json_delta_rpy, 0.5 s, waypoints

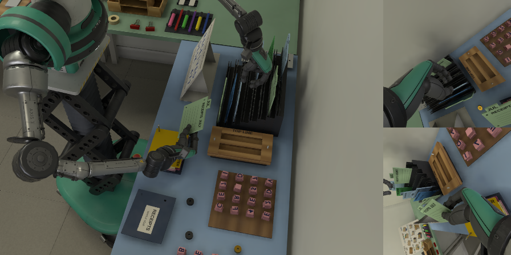R 425 -98 129, -8 100 3, 62 7 -78, 0, tips 15 38 124, 24 52 126, 6 52 125, -11 42 56, -22 42 51. L 582 60 241, -36 -3 -93, -93 -6 36, 15, tips 15 -32 125, 23 -62 125, 7 -62 125, -10 -40 66, -22 -39 60. Base. Camera 630 -882 1184, -15 59 -79, 97 25 0

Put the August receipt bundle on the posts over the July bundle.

{"right": {"position": {"x": -68.0, "y": -62.9, "z": -1.3}, "rotation": {"roll": -11.4, "pitch": 31.0, "yaw": -5.9}, "thumb": {"thumb_x": 1.6, "thumb_y": 12.5, "thumb_z": -4.7}, "index": {"index_x": -1.7, "index_y": -6.3, "index_z": -2.6}, "middle": {"middle_x": -0.6, "middle_y": -5.7, "middle_z": -2.7}, "ring": {"ring_x": 0.3, "ring_y": -0.2, "ring_z": 0.0}, "little": {"little_x": 0.6, "little_y": -0.4, "little_z": 0.3}}, "left": {"position": {"x": 90.1, "y": 52.7, "z": 7.3}, "rotation": {"roll": 1.7, "pitch": -23.9, "yaw": -1.2}, "thumb": {"thumb_x": 0.0, "thumb_y": -0.1, "thumb_z": 0.0}, "middle": {"middle_x": 0.0, "middle_y": 0.3, "middle_z": 0.0}, "ring": {"ring_x": 0.0, "ring_y": -0.3, "ring_z": -0.4}, "little": {"little_x": 0.2, "little_y": 0.0, "little_z": 0.1}}, "base": {"forward": 0.1, "left": -0.2, "turn_left": 0.0}}
